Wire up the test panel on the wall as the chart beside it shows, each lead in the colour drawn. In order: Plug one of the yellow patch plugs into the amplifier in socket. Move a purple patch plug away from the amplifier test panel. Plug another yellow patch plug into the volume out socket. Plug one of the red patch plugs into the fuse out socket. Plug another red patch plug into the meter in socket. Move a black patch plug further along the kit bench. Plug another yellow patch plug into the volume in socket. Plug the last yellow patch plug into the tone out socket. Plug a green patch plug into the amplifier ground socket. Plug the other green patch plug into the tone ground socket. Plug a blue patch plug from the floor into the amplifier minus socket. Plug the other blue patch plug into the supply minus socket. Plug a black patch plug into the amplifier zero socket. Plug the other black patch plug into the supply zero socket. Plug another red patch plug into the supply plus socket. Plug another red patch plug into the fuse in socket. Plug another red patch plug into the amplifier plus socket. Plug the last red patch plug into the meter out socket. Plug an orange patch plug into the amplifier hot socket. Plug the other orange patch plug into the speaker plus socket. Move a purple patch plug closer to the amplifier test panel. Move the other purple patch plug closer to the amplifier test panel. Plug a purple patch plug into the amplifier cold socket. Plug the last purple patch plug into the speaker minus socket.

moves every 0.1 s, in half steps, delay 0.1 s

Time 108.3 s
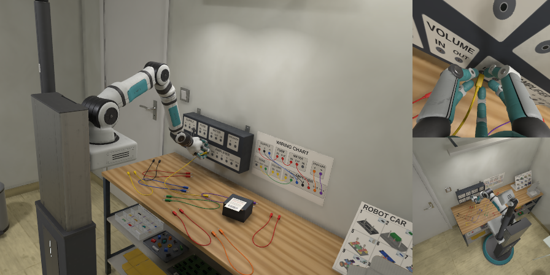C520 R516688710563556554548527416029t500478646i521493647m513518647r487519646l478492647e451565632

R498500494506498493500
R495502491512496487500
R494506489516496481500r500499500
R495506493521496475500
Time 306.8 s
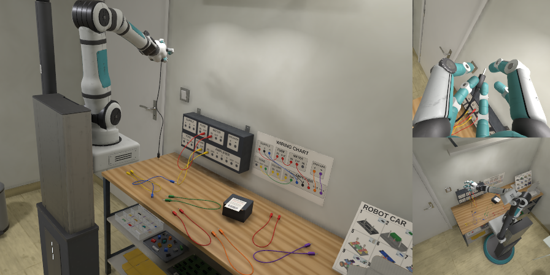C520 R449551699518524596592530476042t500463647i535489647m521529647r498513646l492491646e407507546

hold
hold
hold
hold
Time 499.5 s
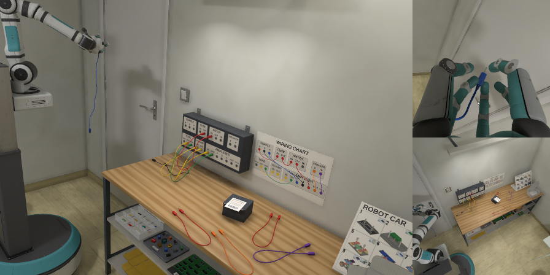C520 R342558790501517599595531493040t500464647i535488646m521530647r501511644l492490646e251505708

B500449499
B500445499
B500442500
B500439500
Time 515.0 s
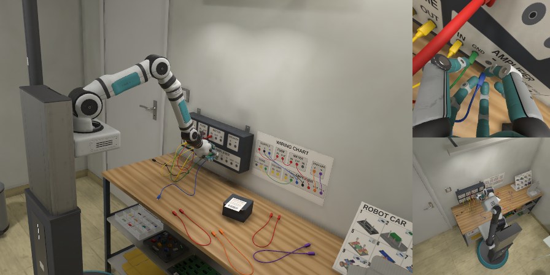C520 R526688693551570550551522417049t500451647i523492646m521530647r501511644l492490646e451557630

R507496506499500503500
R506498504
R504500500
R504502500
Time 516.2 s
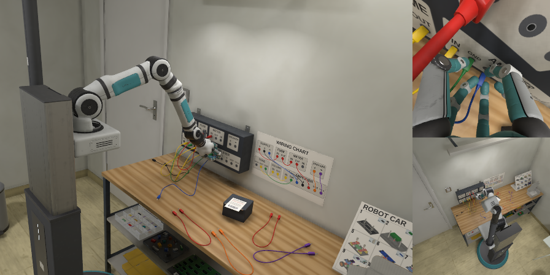C520 R528689695550571550551522417049t500451647i523492646m521530647r501511644l492490646e451559631

R499498498505500496500
R499498498508500493500
R499500498509500490500
R499498498509500490500
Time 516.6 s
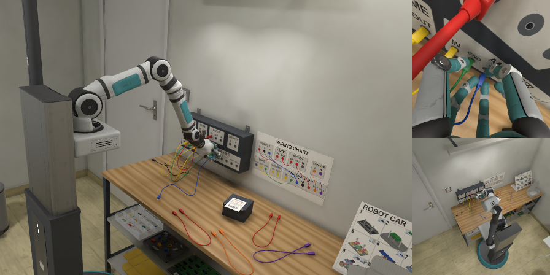C520 R528689695554566553552523418049t500451647i523492646m521530647r501511644l492490646e452560631

R502498499506500493500
R503498503
R507498506
R507496506
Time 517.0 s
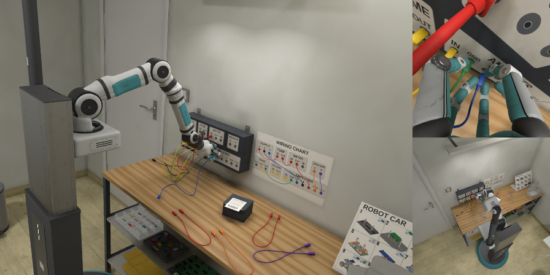C520 R529689695555563554553524418049t500451647i523492646m521530647r501511644l491491646e452561631

R506496504
hold
hold
hold
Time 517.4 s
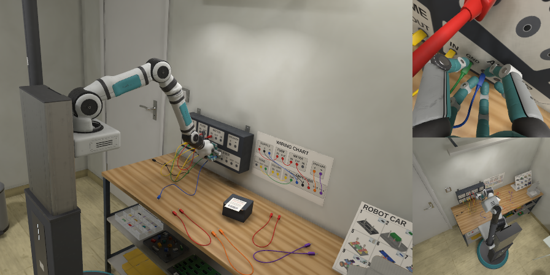C520 R529688696555563554553524418049t500451647i523492646m521530647r501511644l491491646e452561631

Rt500523500i498501500m493489500r494509500l490497500
Rt500523501
Rt500523500m493490500r494509500l490496500
Rt500512499r493508499l490497500
Rt500509498r494505500l496500500
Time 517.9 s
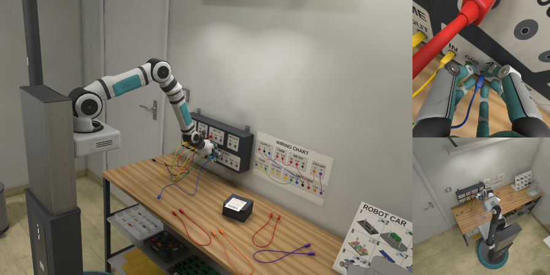C520 R530688696555563554553524419031t500475647i521493646m515520647r495519644l482488646e452561631

R499498498t500503499r494500502l498503501
Rt500499500r496497503l500505501
Rr497496502
Rr499497501l500503500
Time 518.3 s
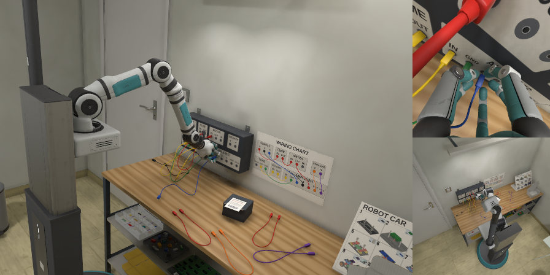C520 R530688696555563554553524418029t500479646i521493646m513518647r488521646l479491647e452561631

hold
hold
R496500495505500496500
R495502493511500489500
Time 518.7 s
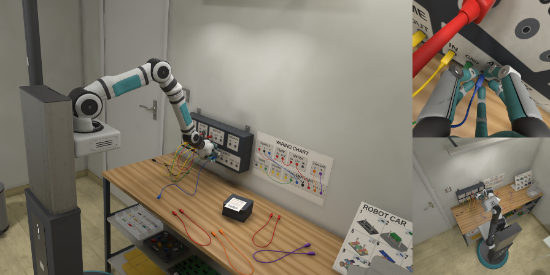C520 R530688696556562555553524419029t500478647i521493646m513518647r487519646l478493647e452562631

R495504493517500483500
R496504495522500479500
R495508493523500476500
R498506494522500474500r499500500
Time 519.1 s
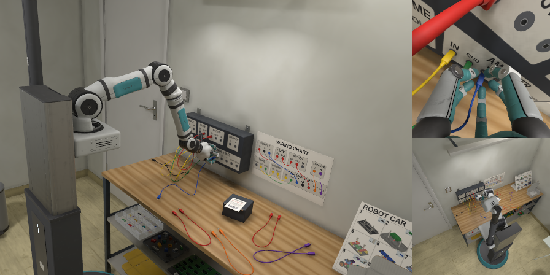C520 R529689696563547562556528422029t500478647i521493646m513518647r487518646l478493647e455569632

R498506494523500476500
R496506495523500476500
R496506495518500480500
R499504496514500486500
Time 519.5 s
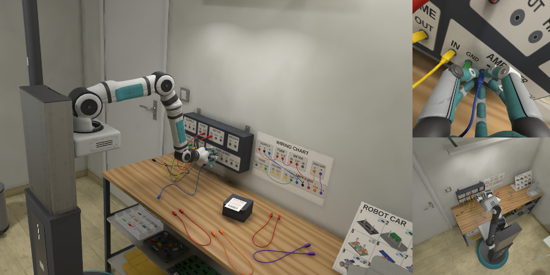C520 R528690695569524568561530427029t500478647i521493646m513518647r487518646l478493647e457580633

R499500498508500493500
hold
hold
hold
Rt500504500i497501500m498497500r502498500l503501500
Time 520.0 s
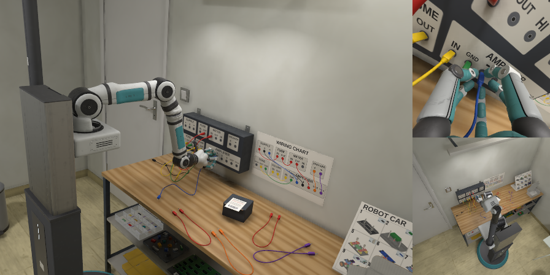C520 R528691695570517569563531428029t500478647i521493646m513518647r487518646l478493647e458583633

Rt500505500i496501500m497496500r503496500l504502500
Rt500505500i496501500m497496500l504502500
Rt500505500i495502500m497495500r503496500l505502500
Rt500505500i495502500m497495500r503496500l505501500
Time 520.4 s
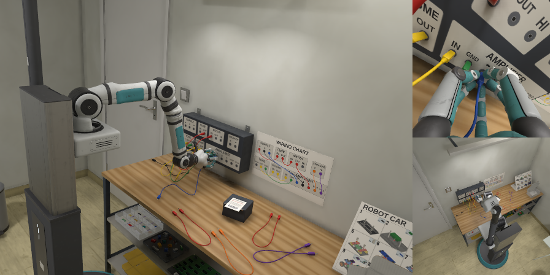C520 R529691695570518569563531428019t500483647i517494647m511514647r489515647l483495647e458583633

Rt500505500i495502500m497495500r503496500l505501500
Rt500502500i495502500m496495500r503496500l505502500
Rt500499500i495502500m496495500r503496500l506502500
Rt500502499i498500499m498498499r501498499l502501499
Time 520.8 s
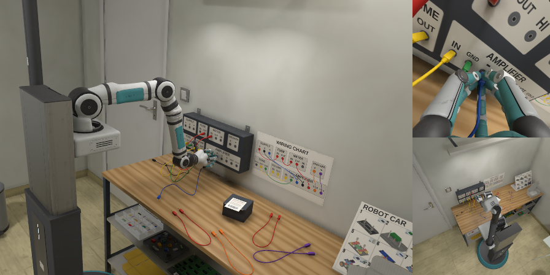C520 R528691695570518569563531428012t500486647i513496648m508510648r492512648l486495648e458583633

Rt500514492i484505489m489485488r510486489l517506488
Rt500525484i470510475m480474473r519474475l531510474
Rt500530477i462513463m475467461r523468464l539513463
Rr523470466l537512465
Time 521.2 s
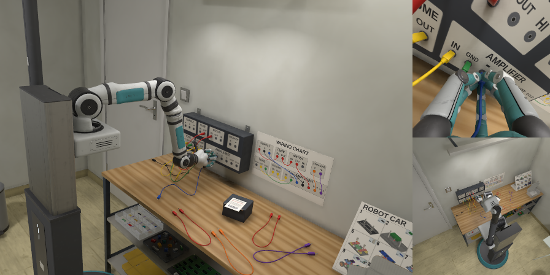C520 R529690695570517569563531429007t500489646i511497646m507509647r493509645l489496646e458583633

Rm476467462
Rt500527479i463512465r523471467l536513466
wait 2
R505500502
R512498510
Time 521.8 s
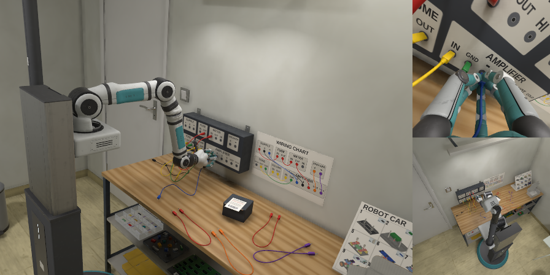C520 R529690695570517569563531429006t500489645i511497646m507509647r493509645l489496646e458583633

R518498514
R522498519
R525496521
R526496522
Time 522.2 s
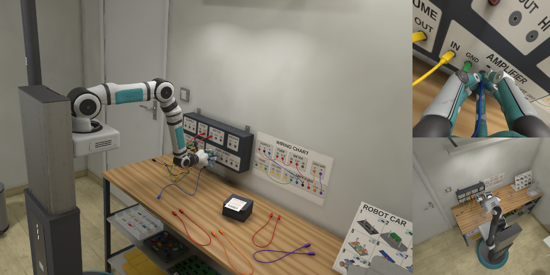C520 R529691696570518569563531428006t500490645i511497645m506510646r492508645l489496646e457584633

hold
R521498516
hold
hold
R516498509
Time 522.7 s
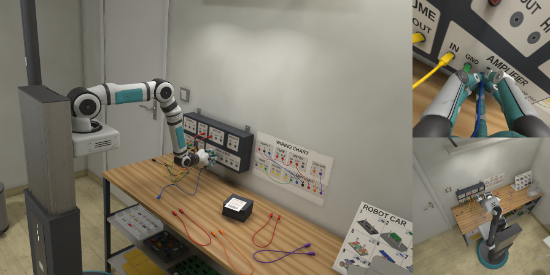C520 R530691697570518569563531428006t500490645i511497645m505510646r492508645l489496646e457585634

R510498503
R504498499
R500498494
R498498494
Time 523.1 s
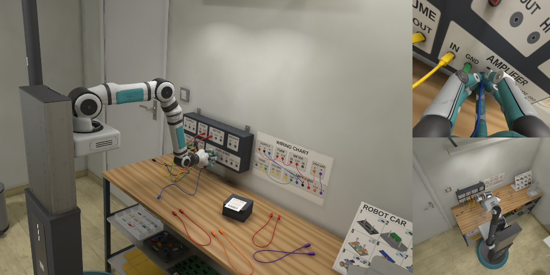C520 R530691697570517569563531429006t500490645i511497645m506510646r492508645l489496646e458584633

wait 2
R500498496t500515490i479506485m487481484r513483485l521507485
R503498497t500501500i499500500m500499500r500499500l501500500
Rt500499500i501500500m500501500r500501500l499500500
R500498496
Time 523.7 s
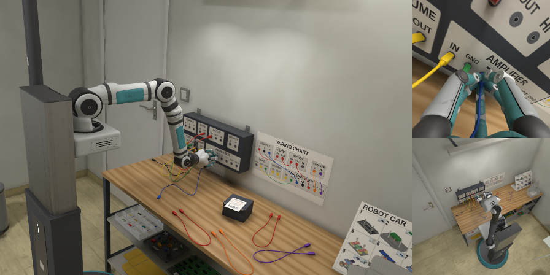C520 R530691696570517569563531429009t500488646i512497646m507511647r491509646l487495647e458584633

R494498489t500500499m500500499r500500499
R484498480t500500499i500500499m500500499r500501499l500500499
R472496470t500496499i503499499m503504499r498504499l496499499
R462494463t500491499i508497499m507508499r496508500l492498499
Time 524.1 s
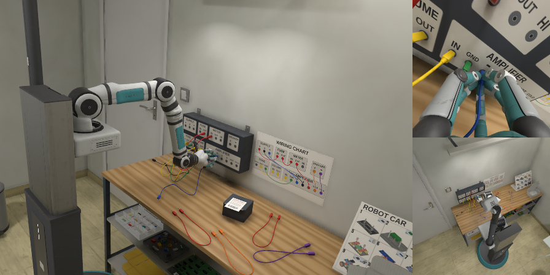C520 R527691694570518569563531428011t500486646i514496646m507512646r491510645l487495646e458582632

R462492461498500501500t500488500i512496500m508510500r494511501l489497500
R464490462497500503500t500487501i513495501m509510501r493512502l488497501
R463486465496500506500t500488501i512496501m508510501r493511501l488496501
R463482465496500506500t500488501i512496501m508510501r493511501l488496501
